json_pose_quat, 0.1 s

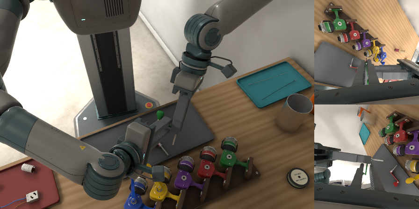R 590 93 186, -60 65 -47, 36 -31 -88, 20. L 600 123 183, 36 -30 -88, 70 -54 47, 9. Camera 985 -37 825, -58 16 -80, 26 97 0
{"right": {"position": [0.590, 0.093, 0.186], "rotation": [0.486, -0.789, -0.334, 0.173], "gripper": 0.020}, "left": {"position": [0.600, 0.123, 0.183], "rotation": [0.222, 0.872, 0.424, 0.098], "gripper": 0.009}}

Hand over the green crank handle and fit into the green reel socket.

{"right": {"position": [0.595, 0.088, 0.190], "rotation": [0.486, -0.789, -0.334, 0.172]}, "left": {"rotation": [0.222, 0.872, 0.424, 0.099], "gripper": 0.000}}
